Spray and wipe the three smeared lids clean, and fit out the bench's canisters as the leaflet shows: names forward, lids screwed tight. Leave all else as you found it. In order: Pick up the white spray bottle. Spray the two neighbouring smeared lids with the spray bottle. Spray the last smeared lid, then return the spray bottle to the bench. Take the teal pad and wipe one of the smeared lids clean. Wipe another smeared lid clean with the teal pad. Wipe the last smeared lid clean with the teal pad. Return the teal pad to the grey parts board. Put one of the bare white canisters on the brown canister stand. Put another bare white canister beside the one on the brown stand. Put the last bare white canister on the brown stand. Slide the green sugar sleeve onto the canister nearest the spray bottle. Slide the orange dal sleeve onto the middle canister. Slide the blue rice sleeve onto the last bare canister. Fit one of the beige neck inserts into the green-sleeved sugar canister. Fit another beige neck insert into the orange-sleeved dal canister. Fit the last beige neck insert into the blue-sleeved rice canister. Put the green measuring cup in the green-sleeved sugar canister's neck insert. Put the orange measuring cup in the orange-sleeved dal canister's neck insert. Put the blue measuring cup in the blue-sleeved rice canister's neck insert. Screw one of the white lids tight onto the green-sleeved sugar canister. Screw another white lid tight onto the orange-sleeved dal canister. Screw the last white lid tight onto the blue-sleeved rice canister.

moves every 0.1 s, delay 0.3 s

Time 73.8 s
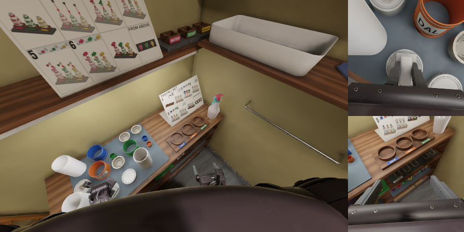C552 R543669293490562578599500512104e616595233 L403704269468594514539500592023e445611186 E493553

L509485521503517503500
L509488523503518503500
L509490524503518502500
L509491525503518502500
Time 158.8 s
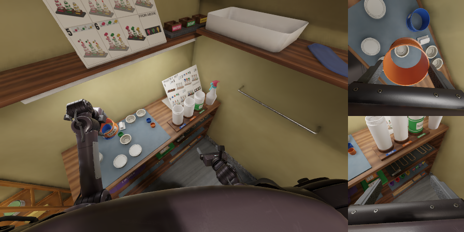C552 R551667317491562578599500512104e621588243 L402641340490597524495475597094e434622247 E493553

L499501500
hold
hold
hold
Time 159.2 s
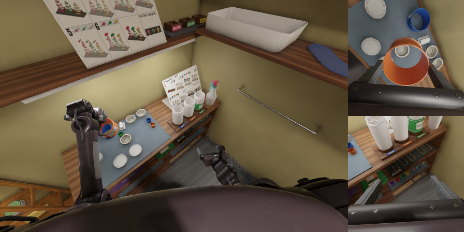C552 R551667317491562578599500512104e621588243 L402641340490597524495475597094e434622248 E493553

hold
B503497494
B509490482
B516481467
B522473453
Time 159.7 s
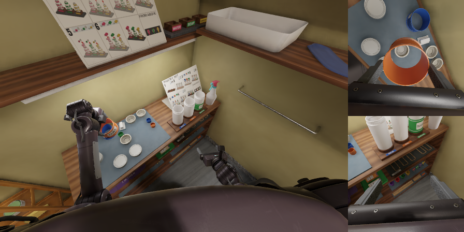C552 R551667317491562578599500512104e621588243 L402641340490597524495475597094e434622248 E493553

B526467442
B529463435
B531460430
B532459429
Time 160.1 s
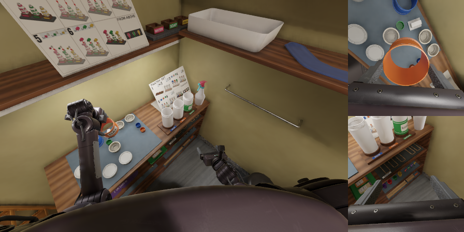C552 R552667318491562578599500511104e621588245 L403641341491597524495475597094e434622246 E493553

B530461432
B528465438
B524470447
B519477458
